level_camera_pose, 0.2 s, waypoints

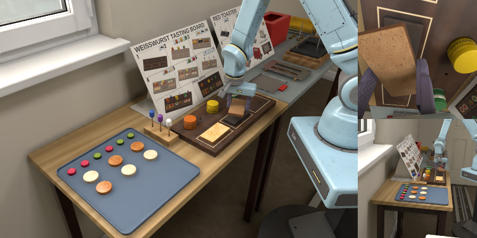R 187 568 905, -1 100 0, -95 -1 31, 53. Camera 647, 0 57 82, 100 0 0
R547642476499600500405499531053

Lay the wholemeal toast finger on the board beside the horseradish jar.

R562644496500600500417500555053
